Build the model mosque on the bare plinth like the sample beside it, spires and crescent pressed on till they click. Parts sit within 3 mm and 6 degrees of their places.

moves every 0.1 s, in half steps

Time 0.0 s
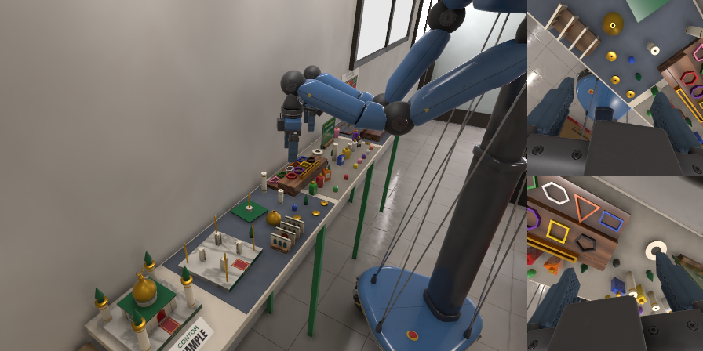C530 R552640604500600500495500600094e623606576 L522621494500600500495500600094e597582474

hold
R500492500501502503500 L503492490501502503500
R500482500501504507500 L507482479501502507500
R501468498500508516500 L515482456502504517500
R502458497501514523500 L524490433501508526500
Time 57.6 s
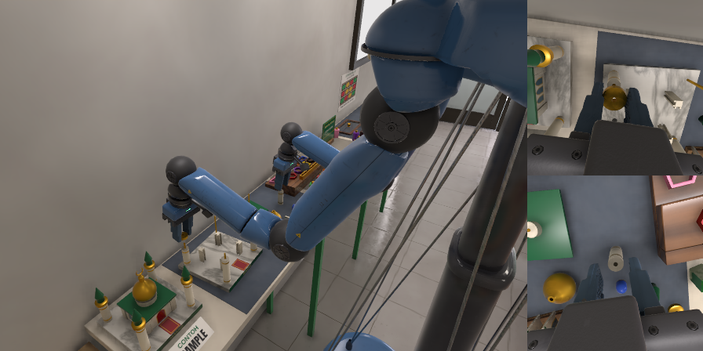C530 R517668518487599510560500580034e591631473 L441658435486598510560500580029e516624392

R502540501501500503500 L503524499
R500540500 L500512500
R500530500 L499508502
R500518500 L499508502
R500510500 L500506500
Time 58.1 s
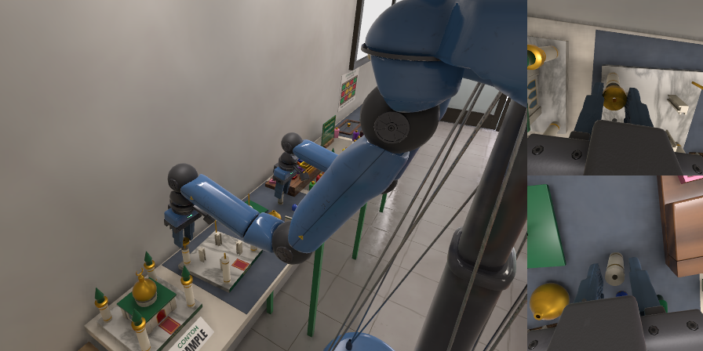C530 R517677518486599510560500580034e593632472 L441663435486598510560500580029e517625391

R500502500 L501506498
hold
L500502500
hold
hold
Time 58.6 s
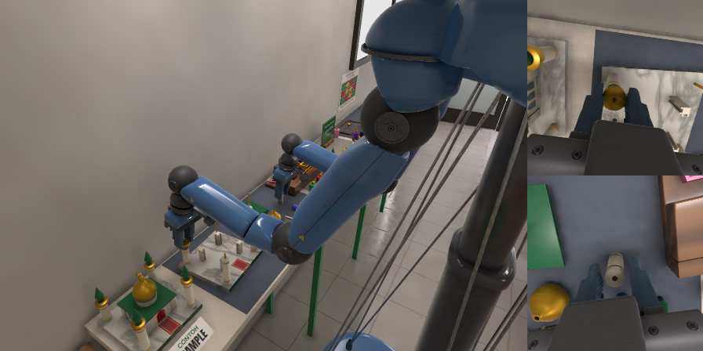C530 R517678518486598510560500580034e593632472 L441664435486598510560500580029e517625391

L500508500
L500518500
L501518498
L500512500
hold
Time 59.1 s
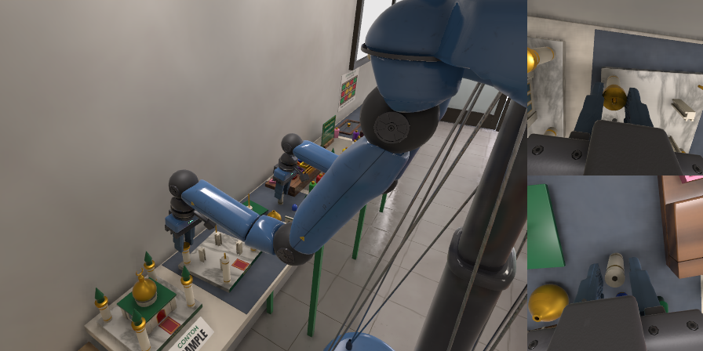C530 R517678518486598510560500580034e593632472 L441667435486598510560500580029e517625391

hold
R500500500500500500466 L503500499500502500515
hold
L500500500
hold
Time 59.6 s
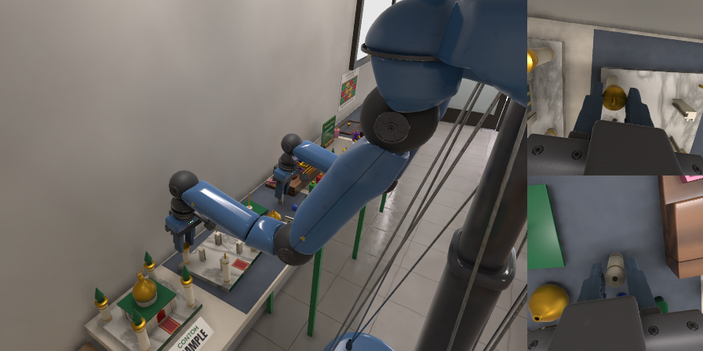C530 R517678518486598510560500580029e593632472 L441667435486598511560500580030e518625390

hold
hold
R500496500 L500496500
R500480500 L500478500
R499458497 L501456498502498501475
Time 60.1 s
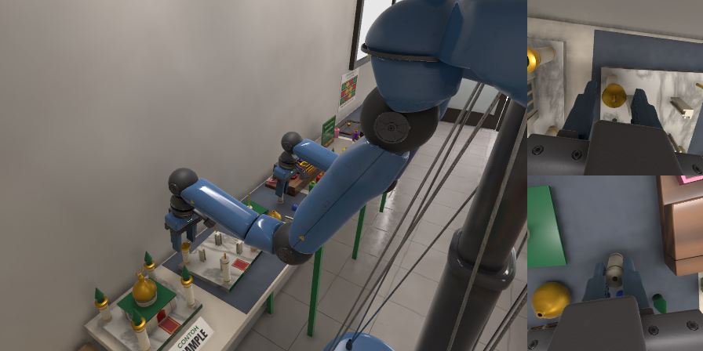C530 R516676519486598510560500580020e593632472 L441666435486598510560500580044e517625391

R491432491 L500428491504498505500
R480414482 L503410479504498509500
R466414467 L505412455507496513500
R452426455 L507428430508496514500
R440444444 L510450412507496516500
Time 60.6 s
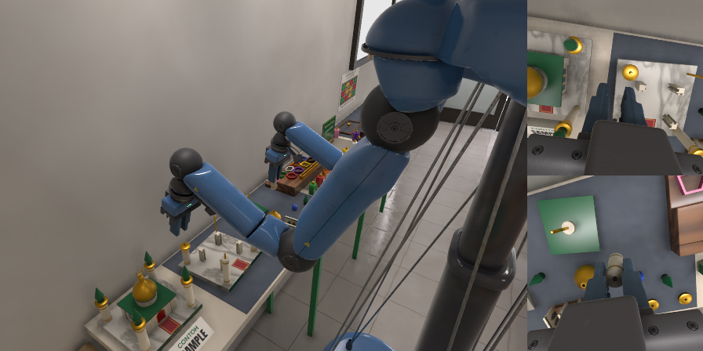C530 R509655512486598510560500580020e584629474 L442644426476596516558501582019e519627387

R431460434 L513470399506496517500
R427476430 L516486394504496514500
R424486430498500499500 L517494392503496511500
R424494430 L517500392501494507500
R424498430 L517502395499494502500
